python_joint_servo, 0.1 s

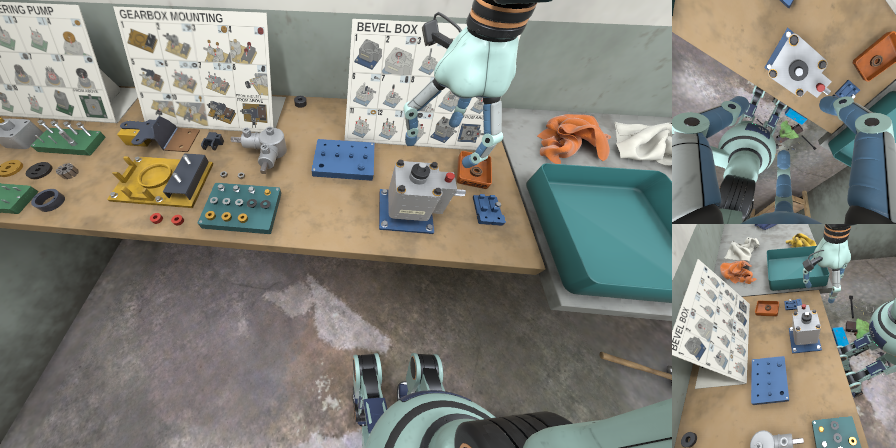R joints -6 -5 92 -1 82 96, 386 34 276, 0 0 -100, -1 -100 0, 89, tips 0 -52 147, 46 27 147, -46 26 146. Torso joints 175. Camera 48 210 560, 53 0 -85, 0 -100 0
arm.servo_j([-0.098, -0.081, 1.604, -0.018, 1.430, 1.682])
arm.gripper.move(0.089)
arm.move_thumb(0.000, -0.052, 0.147)
arm.move_index(0.046, 0.027, 0.147)
arm.move_middle(-0.046, 0.026, 0.146)
torso.move(0.175)

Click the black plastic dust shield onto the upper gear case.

finish()
